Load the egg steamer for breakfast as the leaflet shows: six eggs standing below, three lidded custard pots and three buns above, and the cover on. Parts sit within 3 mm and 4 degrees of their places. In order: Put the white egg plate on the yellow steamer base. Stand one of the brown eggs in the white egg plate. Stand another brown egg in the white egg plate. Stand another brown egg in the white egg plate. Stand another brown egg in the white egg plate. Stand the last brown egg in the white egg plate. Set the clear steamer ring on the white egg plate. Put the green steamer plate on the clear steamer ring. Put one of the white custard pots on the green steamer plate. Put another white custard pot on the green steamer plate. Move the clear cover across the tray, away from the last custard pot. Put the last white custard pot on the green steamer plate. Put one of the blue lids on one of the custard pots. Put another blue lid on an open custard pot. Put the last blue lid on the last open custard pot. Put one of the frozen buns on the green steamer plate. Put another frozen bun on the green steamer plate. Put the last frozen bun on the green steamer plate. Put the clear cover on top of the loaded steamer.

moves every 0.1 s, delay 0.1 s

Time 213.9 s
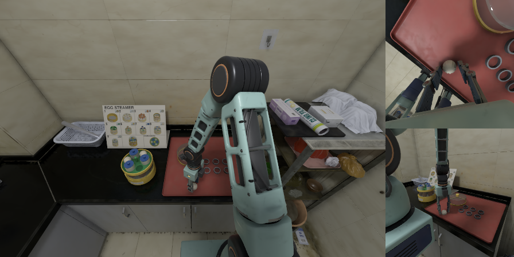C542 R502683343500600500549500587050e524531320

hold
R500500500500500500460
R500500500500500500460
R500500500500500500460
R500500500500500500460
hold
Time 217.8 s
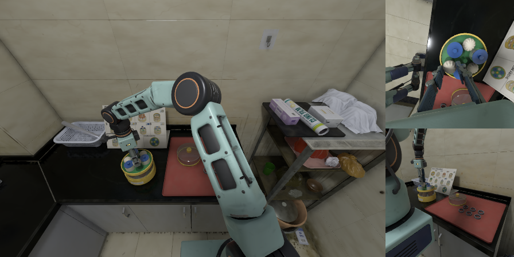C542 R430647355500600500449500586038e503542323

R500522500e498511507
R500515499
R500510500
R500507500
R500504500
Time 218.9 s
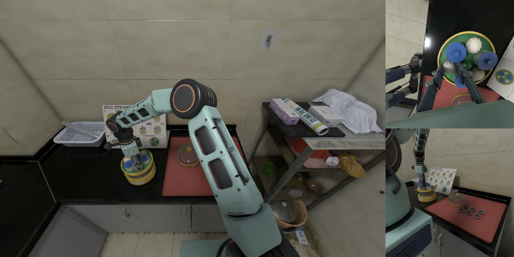C542 R430656355500600500449500586048e502546325

hold
R500497500
R500492500
R500484500
R500475500
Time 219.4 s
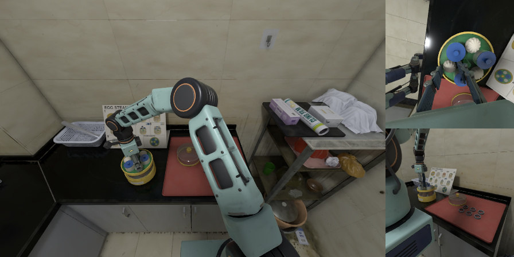C542 R430653355500600500449500586045e502545325

R503471502
R509472506500502499500
R520480513500506500500
R532490520500512500500
R542500526500516500500
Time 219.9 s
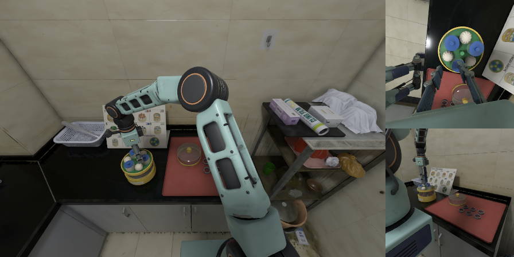C541 R438640360500600500458500591045e510537322

R544506527499517500500
R544510528499518500500
R542512527500519499500
R543514527500519499500e520503507
R543515527500519500500e520505508
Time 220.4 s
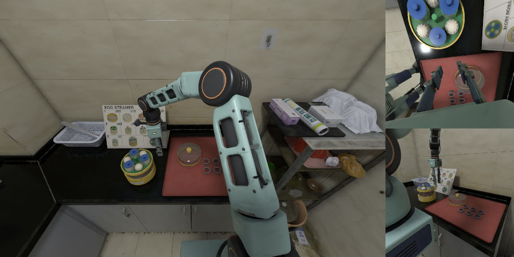C542 R459645374500600500488500599045e519536323

R542517526500518500500e517506508
R541518526501518499500e515508508
R541519525501518499500
R540521525500519500500
R534520522500518500500
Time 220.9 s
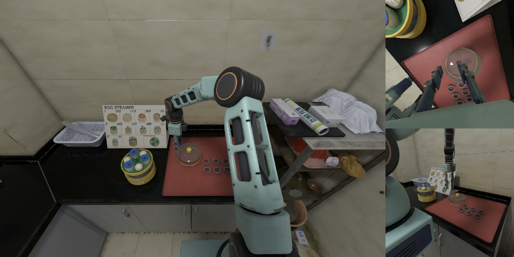C542 R482655388500600500523500597045e529540328

R528519517500518500500
R519514512501515500500
R512509508501510499500
R506505504501506499500
R503503501
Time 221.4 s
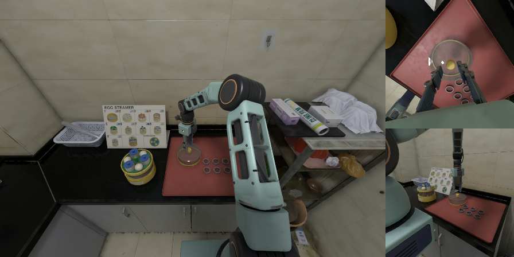C542 R494663395500600500548500588045e533546332

R502501500500501500500
hold
hold
R499500500
hold
hold
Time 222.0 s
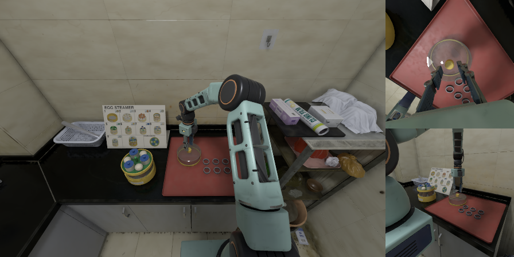C542 R495663396500600500549500587045e533546332

hold
R500504500
R500509500
R499513500
R499514500
R500512500
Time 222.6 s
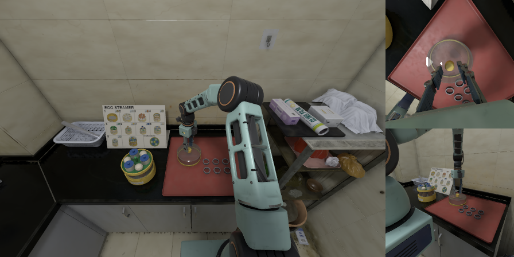C542 R494667396500600500549500587045e532549334

R500509500
R500504500
hold
hold
R500500500500500500460
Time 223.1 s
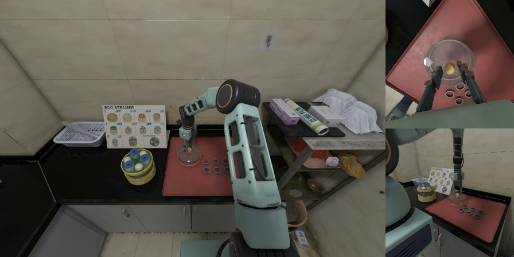C542 R494670396500600500549500587045e532550334

R500500500500500500460
R500500500500500500460
R500500500500500500462
hold
hold
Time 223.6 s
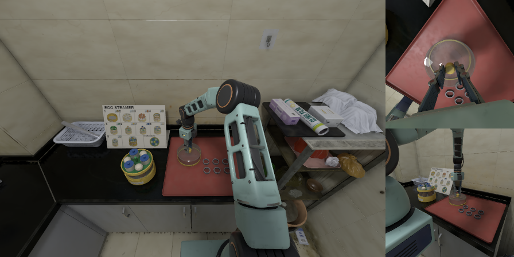C542 R494670396500600500549500587029e532550334

R500497500
R500491500
R499481499
R498470499
R494460497
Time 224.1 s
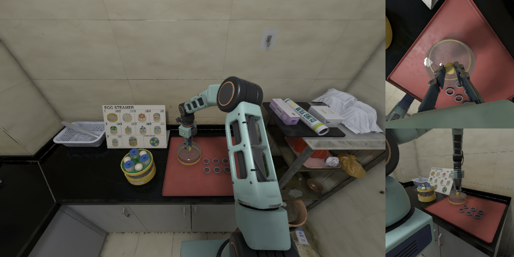C542 R494665395500600500549500587029e532547333

R487453495
R478453491
R471458488
R464463485
R460467484
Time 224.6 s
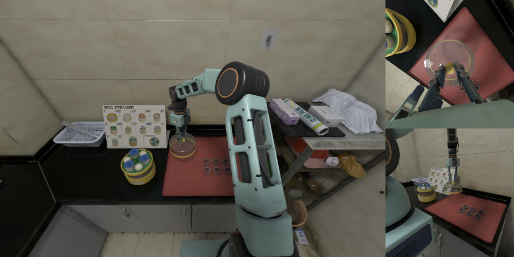C542 R481639390500600500549500587029e527535323

R458473483
R456478482
R454482481
R452485480e479502497
R451489480
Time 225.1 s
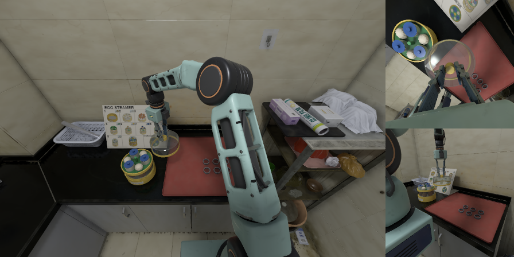C542 R457628380501600500549500587029e515533320

R451493480
R452497479
R453501480
R458504482
R466507486
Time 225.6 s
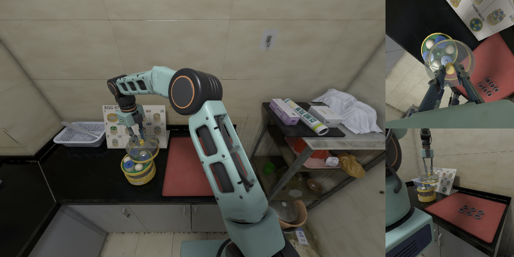C542 R431627369501600499549500587029e500539318

R476507491
R486506494
R494503497
R498501499
R499500500
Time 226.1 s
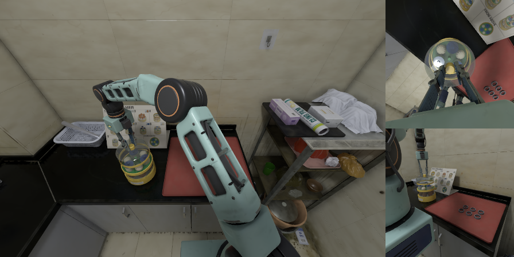C542 R424630366500600500549500587029e495542318

hold
hold
hold
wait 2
R500505500
R500512500
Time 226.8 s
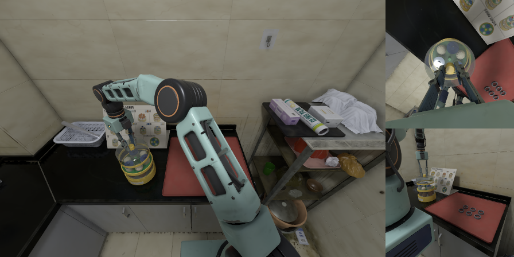C542 R423631366500600500549500587029e495542318

R500520500
R500524500
R500522500
R500515500
R500509500
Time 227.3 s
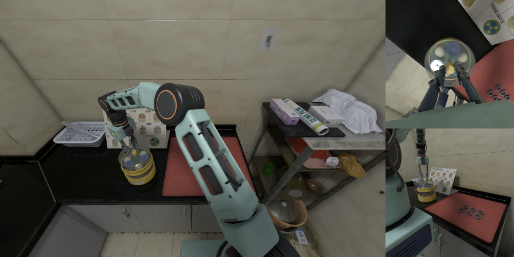C542 R423642366500600499549500587029e494545320

R500507500
hold
hold
hold
R500501500500500500513
hold
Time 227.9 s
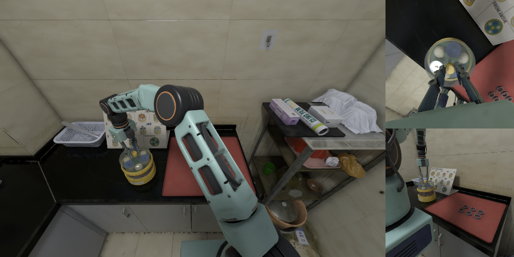C542 R423643366500600500549500587029e493546320

hold
hold
R500497500
R500492500
R500484500500500500540
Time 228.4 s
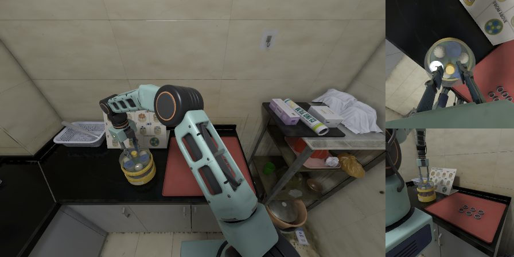C542 R423643366500600500549500587042e493546320

R500476500500500500540
R504468496500500500540
R511460489500500500540
R519460482500500500540
R524466476500500500540e527467482
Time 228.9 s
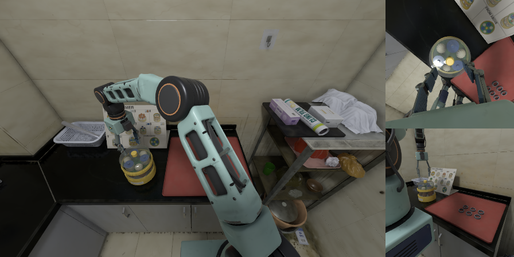C542 R427626363500600500549500587090e500534314

R525476475500500499540
R524484476500500499527
R518492481
R512497488
R506499495
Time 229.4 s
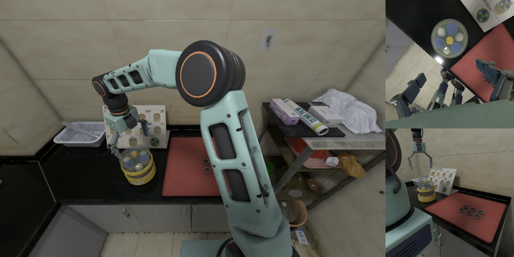C541 R438616351500600501549499587138e510522305

hold
hold
R500500500
hold
hold
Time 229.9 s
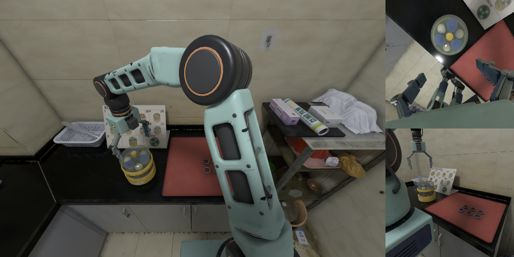C542 R439616350500600501549499587138e511522305

hold
hold
hold
hold
hold
